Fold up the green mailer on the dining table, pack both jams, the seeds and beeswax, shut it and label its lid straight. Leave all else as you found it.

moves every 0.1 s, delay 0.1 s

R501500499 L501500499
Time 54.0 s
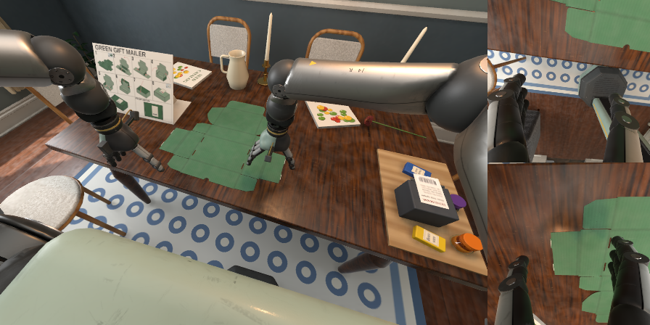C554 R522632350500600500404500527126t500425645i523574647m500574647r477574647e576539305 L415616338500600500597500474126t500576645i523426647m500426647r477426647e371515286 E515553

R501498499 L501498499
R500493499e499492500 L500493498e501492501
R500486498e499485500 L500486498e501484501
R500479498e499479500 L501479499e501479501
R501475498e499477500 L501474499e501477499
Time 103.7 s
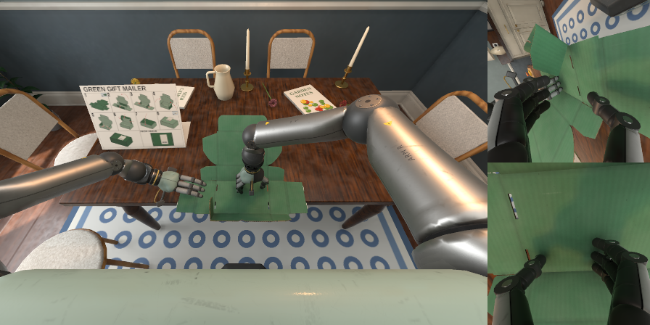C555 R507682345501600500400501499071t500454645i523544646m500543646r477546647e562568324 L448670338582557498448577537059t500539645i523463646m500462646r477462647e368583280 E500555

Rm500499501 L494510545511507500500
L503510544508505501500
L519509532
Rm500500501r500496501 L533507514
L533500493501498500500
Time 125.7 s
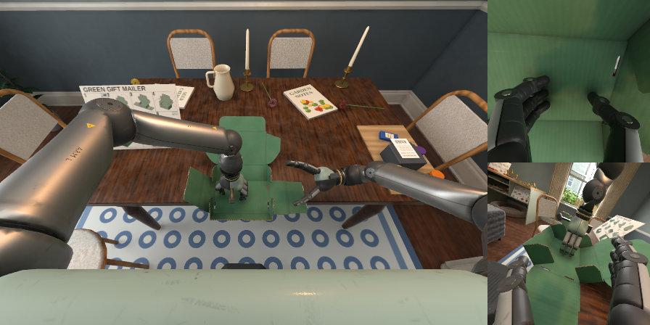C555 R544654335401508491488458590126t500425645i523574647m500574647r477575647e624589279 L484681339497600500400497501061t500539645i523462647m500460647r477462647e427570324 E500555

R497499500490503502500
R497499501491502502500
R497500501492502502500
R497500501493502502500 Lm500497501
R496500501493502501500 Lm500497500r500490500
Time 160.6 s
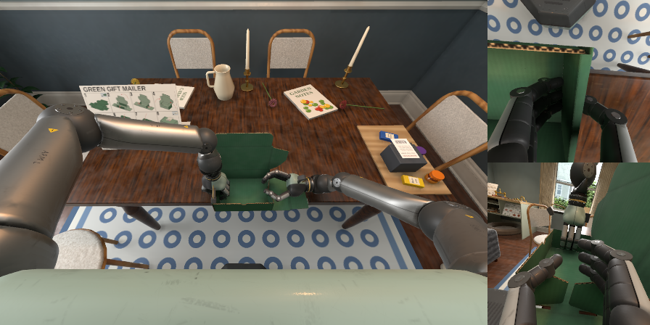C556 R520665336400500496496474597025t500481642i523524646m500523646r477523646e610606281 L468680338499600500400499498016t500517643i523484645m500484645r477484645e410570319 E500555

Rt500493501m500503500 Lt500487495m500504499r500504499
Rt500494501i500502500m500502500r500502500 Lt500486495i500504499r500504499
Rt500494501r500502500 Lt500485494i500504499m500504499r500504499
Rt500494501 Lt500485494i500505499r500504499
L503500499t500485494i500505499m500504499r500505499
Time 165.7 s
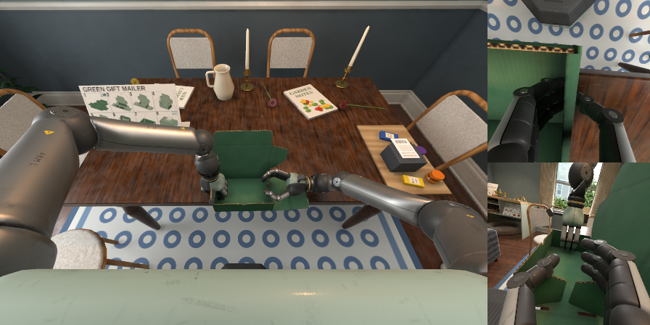C556 R520665337400500495496474597033t500476644i523528646m500527646r477527646e610605281 L467680338500600503400500498009t500513643i523486646m500486645r477487646e407571318 E500555

L499492500516500501500t500500499
L500492500517500500500t500499500i500501499m500500499e495495499
L500492500517500500500m500501499r500501499
L500491500517500500500
L500492499517500500500i500502499m500502499
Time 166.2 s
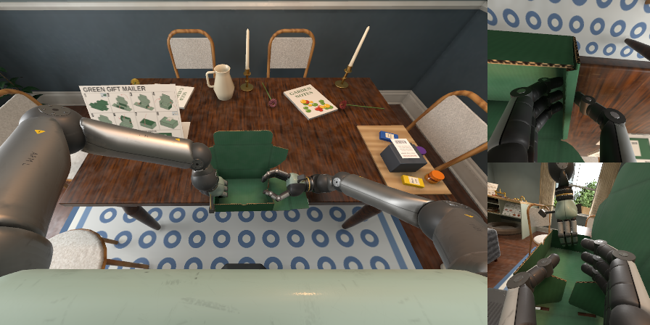C556 R520665337400500495496474596033t500476644i523528646m500527646r477527646e610606282 L467676339499595533400500497013t500514642i523483645m500484645r477484646e404569317 E500555

L499492500517500500500i500503499r500501500
L499492500517500500500
L500492500517500500500i500504499m500502500
L500492500517501500500i500505499
L499492500518501501500e508517499
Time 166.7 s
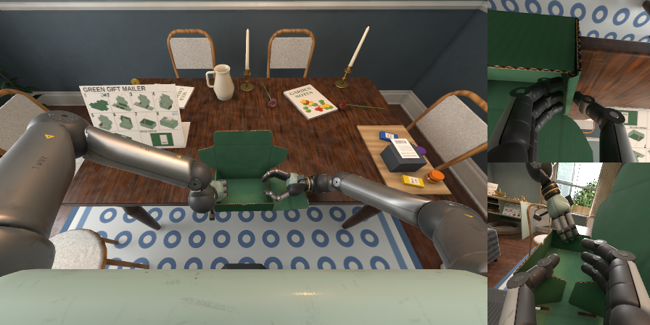C556 R520665337400500495496474596033t500476644i523528646m500527646r477527646e610606282 L467670339499580560400501497011t500514643i523483645m500485644r477485645e406573317 E500555

L500493500517500500500i500506498
L501496500511500500500
Lm500499500
Li500506498
Li500507498
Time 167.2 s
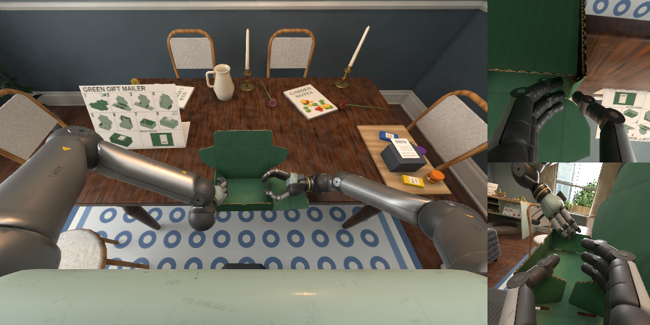C556 R520665337400500495496474596033t500476644i523528646m500527646r477527646e610605282 L467666340499564577400500498011t500515643i523483645m500486645r477486645e407581315 E500555

L499502500t500503502i500500501m500498502r500499502
Lt500504502i500498501m500501502r500502501
L498502500i500497501
Lm500504501r500505500
Lm500505500r500505500
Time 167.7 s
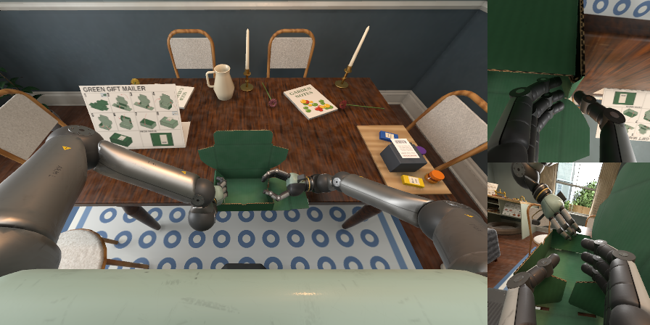C556 R520665337400500495496474596033t500476644i523528646m500527646r477527646e610605282 L467666340498564577400500498014t500518645i523480646m500485647r477487646e407581315 E500555

Lm500505500
Lm500506499r500505500
Lm500501499r500505500
Lr500505500
Lt500497499i500501500m500502499r500500499
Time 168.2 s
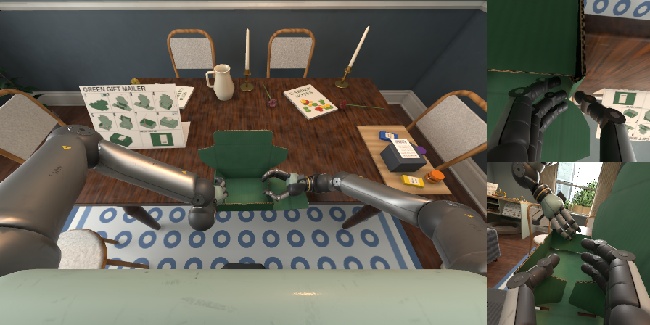C556 R520665337400500495496474596033t500476644i523528646m500527646r477527646e610605282 L467666340499564577400500498011t500518645i523480646m500489647r477493647e407581315 E500555

Lt500494498i500503499m500505499r500500499
Lt500491497i500504499m500506498r500501498
hold
Li500505499m500506498
Lr500501500
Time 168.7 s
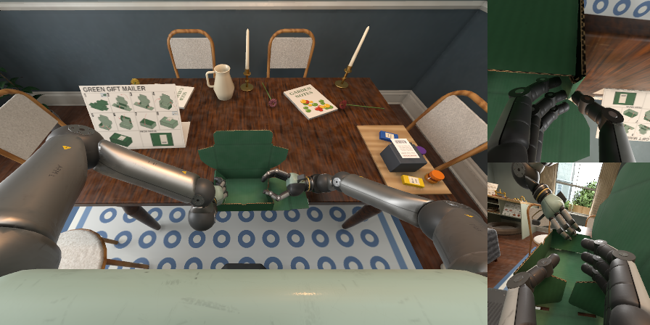C556 R520665337400500495496474596033t500476644i523528646m500527646r477527646e610605282 L467667340498564577400500498005t500513643i523480646m500490646r477495645e407580315 E500555

hold
L498501500
hold
Li500505499m500507498
L498504500
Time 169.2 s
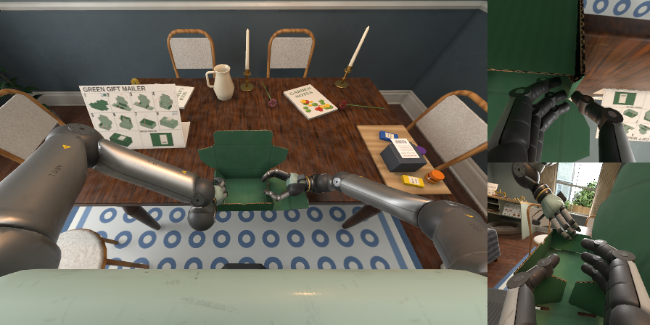C556 R520665337400500495496474596033t500476644i523528646m500527646r477527646e610605282 L466666340499564577400500498005t500513643i523481646m500490647r477496645e407580316 E500555

L498506500
L498507499
L498508500
L497508500i500503499m500507497
Li500501500m500507498
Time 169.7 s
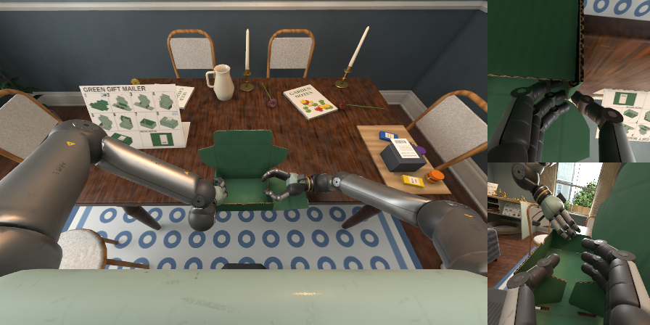C555 R520665337400500496496474596033t500476644i523528646m500527646r477527646e610606282 L467667340499564577400501498005t500512643i523483646m500490647r477496645e410578317 E500555

hold
hold
Lt500494498i500502499m500511496r500502499
Lt500485493i500507497m500516493r500507497
L498505499t500477487i500513495m500521490r500512494
Lt500477487
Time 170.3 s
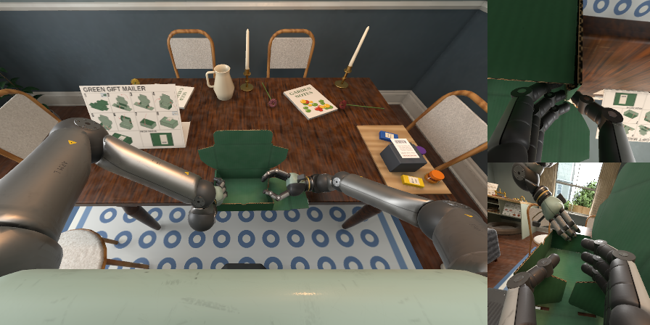C556 R520665337400500495496474596033t500476644i523528646m500527646r477527646e610606282 L466668340499564577400501498005t500512643i523484645m500489647r477498644e410578318 E500555

Lt500478488i500509498m500523490
Lm500524489r500503499
hold
Lm500525488
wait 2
L499507499
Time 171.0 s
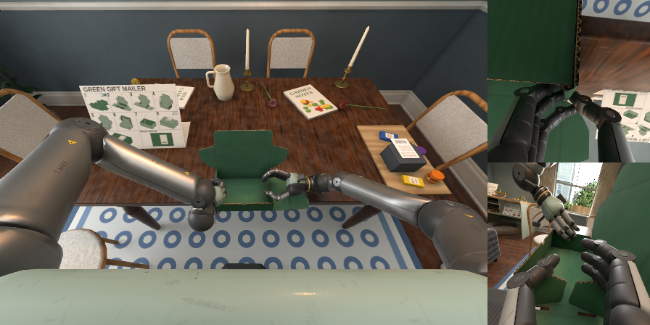C556 R520665337400500495496474596033t500476644i523528646m500527646r477527646e610606282 L466668340499564577400501498002t500509642i523488645m500489647r477508639e411577318 E500555

L499509499
L499511499
L499513499t500478487i500510496m500520492
L499515499
L499517499
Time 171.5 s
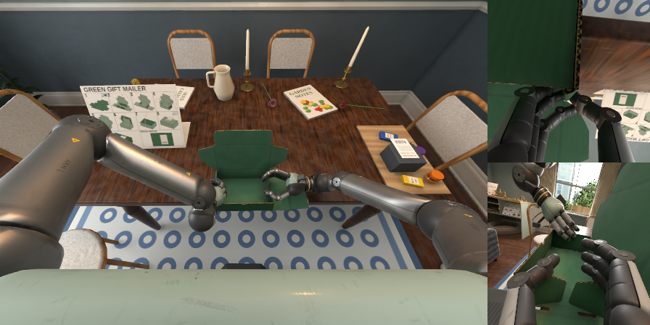C555 R520665337400500496496474596033t500477644i523528646m500527646r477527646e610606283 L466668341499563578400501498002t500509642i523488645m500489647r477508639e413576319 E500555

hold
hold
L499512498
hold
hold
L499514498
